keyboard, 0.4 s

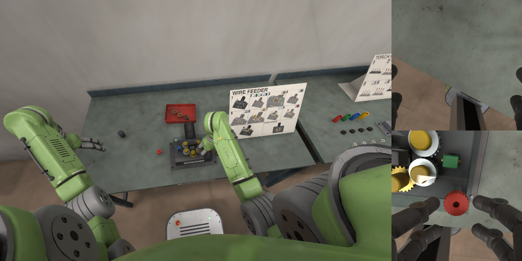R 74 701 313, 0 100 0, 96 0 28, 36, tips 18 -26 146, 18 26 147, -18 25 147, -18 -26 146. L -472 612 254, 0 100 0, 80 0 61, 126, tips 18 74 147, 18 -74 147, -18 -74 147, -18 74 147. Base. Head -8 58. Camera 827, 0 85 53, 100 0 0

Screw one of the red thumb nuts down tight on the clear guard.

R> d4 r1 w2 q12
